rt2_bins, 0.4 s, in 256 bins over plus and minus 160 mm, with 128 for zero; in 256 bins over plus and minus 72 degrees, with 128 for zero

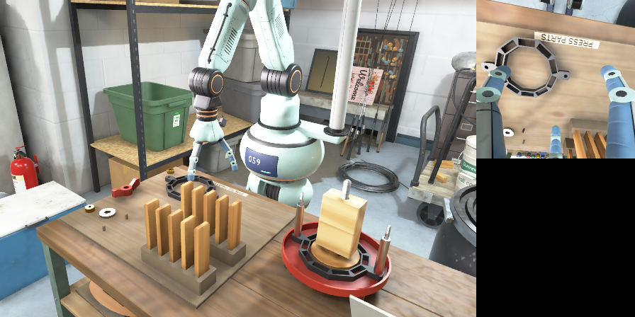R 410 12 112, 0 1 -100, 36 93 0, 142, tips 0 -82 146, 71 41 147, -71 41 146. Base. Camera 1121 646 549, -74 -54 -39, -60 80 4

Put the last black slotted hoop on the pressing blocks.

0 127 80 93 128 128 118 0 128 128 128 128 128 128 128 128 128 128 128 128
